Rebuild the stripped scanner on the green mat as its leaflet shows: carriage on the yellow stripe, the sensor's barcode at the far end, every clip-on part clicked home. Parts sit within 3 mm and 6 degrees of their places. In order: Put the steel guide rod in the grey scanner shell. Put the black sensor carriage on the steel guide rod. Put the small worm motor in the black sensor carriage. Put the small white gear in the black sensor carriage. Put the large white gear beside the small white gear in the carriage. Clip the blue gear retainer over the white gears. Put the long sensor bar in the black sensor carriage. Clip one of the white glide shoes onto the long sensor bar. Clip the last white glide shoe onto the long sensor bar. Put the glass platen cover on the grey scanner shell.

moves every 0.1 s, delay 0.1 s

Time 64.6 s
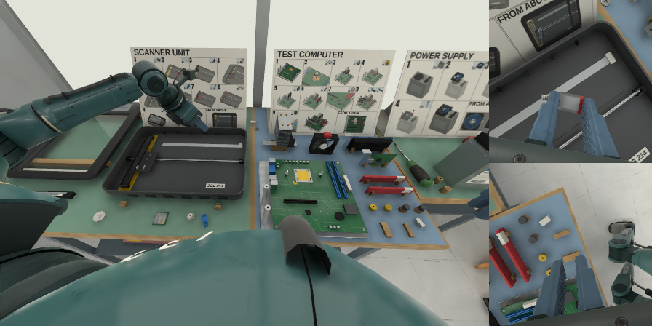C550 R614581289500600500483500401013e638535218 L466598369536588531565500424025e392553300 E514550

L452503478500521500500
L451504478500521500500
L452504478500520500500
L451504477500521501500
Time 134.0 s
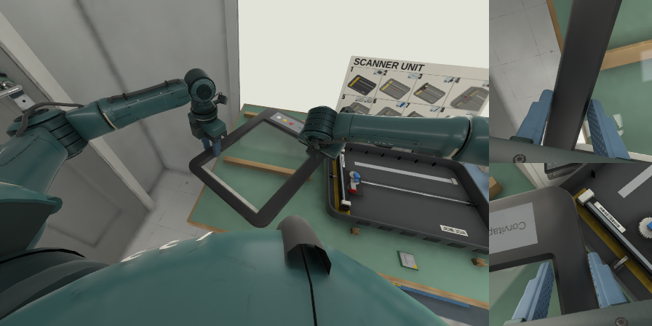C550 R564606350540582541572499431040e603541288 L477608353500600499572500431040e412558315 E514550

R496499475501515500500 L503499521501515500500
R496499475501515500500 L505499520501515499500
R494499476500514500500 L506498520501515499500
R493499477500514500500 L507498520501515500500
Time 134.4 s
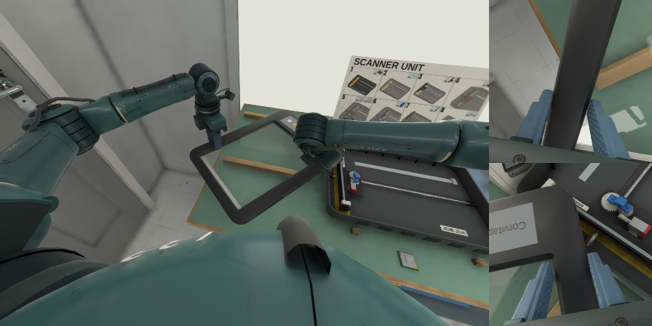C550 R562606339548582531555499416040e601543289 L478608362499600500555500416040e417557317 E514550

R492499477500514500500 L508498520500515499500
R490499477500514500500e490497506 L510499519501515499500
R489499478501515500500e487490508 L511498519501515499500
R488499479501514500500e486490508 L512498519501515499500
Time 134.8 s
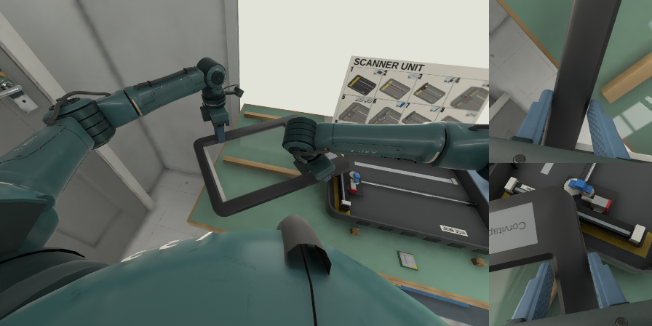C550 R559606330554582520535499406040e598544290 L482608370499600499535500406040e424556321 E514550

R488499480500514500500e485491508 L514498518500515499500
R487499481500514500500e484491508 L515498517500515500500
R486499481500514500500e483489508 L516499516500515499500
R485498482500514499500e482489508 L517498516501515499500
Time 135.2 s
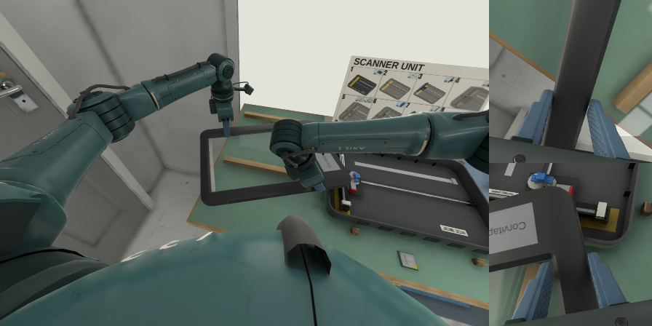C550 R554606321556582508514500401040e592540294 L487608378499600499514499401040e434554324 E514550

R484499483500514499500e481489507 L518498515501515499500
R484499485500514500500e483492506 L519498514501514500500
R484499487500514500500e484489505 L519498513501514500500
R485499488500512500500e482488505 L518499511501512500500
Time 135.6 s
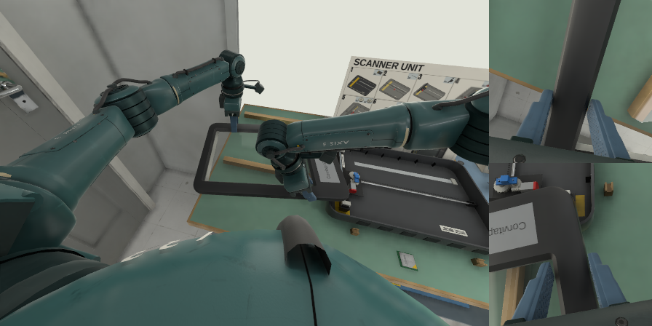C550 R547606315557582495492500400040e585536297 L495608384499600499492499400040e446552326 E514550

R487498491500510499500e484489504 L515499509501510499500
R489498493500508499500e486490503 L512498507501508500500
R492499495500505500500e490493502 L509498505501506500500
R496499497500502500500e495497501
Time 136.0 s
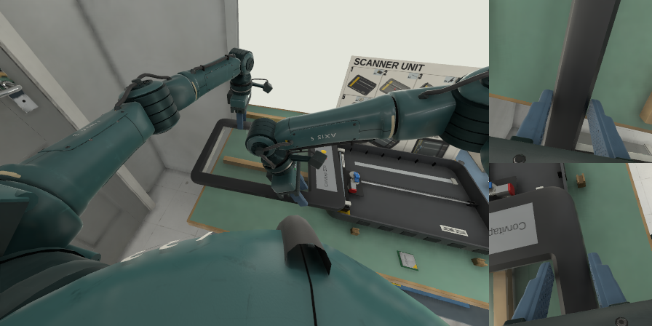C550 R542606311556582487477500403040e578532298 L501608388499600499477499403040e458550326 E514550

Re499497500 L502499501
hold
hold
hold
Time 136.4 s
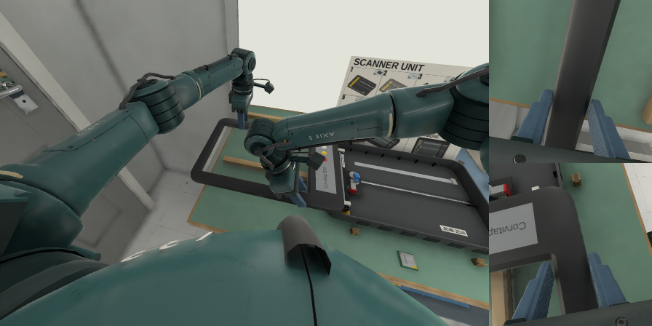C550 R542606311555582486476500403040e577531298 L501608388499600499476499403040e461549325 E514550

B500498500
B500495500
B500491500
B500488499
B500485499
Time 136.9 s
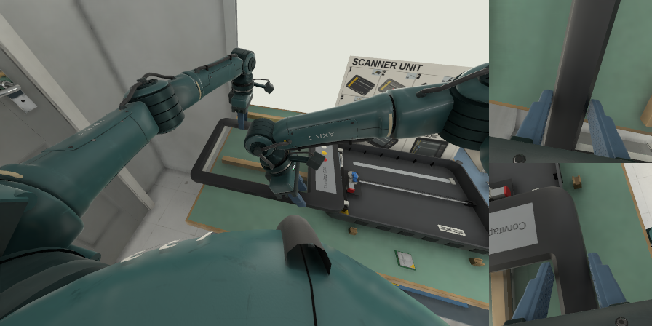C550 R542606311556582486476500403040e577531298 L501608388499600499476499403040e461549325 E514550

B500482499
B500478500
B500475500
B500472499
